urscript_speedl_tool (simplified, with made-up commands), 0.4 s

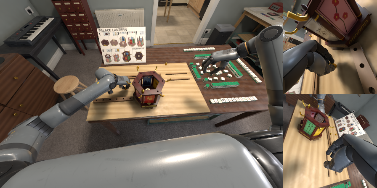R 380 379 393, 0 100 1, -89 -1 45, 20, tips 17 29 124, 25 65 125, 6 65 125, -13 41 66. L -122 581 428, -8 98 19, -92 1 -39, 5, tips 16 -37 123, 24 -56 124, 6 -60 125, -13 -41 58. Base. Head -8 58. Camera 647, 0 84 54, 100 0 0

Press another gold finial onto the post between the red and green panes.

right: speedl(in_tool([0.000, 0.000, 0.000, 0.00, 0.00, 0.00]), a=5)
right: rq_move(203)
right: set_thumb([0.000, 0.000, 0.000])
right: set_index([0.000, 0.000, 0.000])
right: set_middle([0.000, 0.000, 0.000])
right: set_ring([0.000, 0.000, 0.000])
left: speedl(in_tool([-0.038, -0.002, -0.185, 0.03, -0.01, -0.01]), a=5)
left: rq_move(255)
left: set_thumb([0.000, 0.000, 0.000])
left: set_index([0.000, 0.000, 0.000])
left: set_middle([0.000, 0.000, 0.000])
left: set_ring([0.000, -0.007, -0.005])
set_base([0.000, 0.000, 0.000])
set_head([0.00, 0.00])
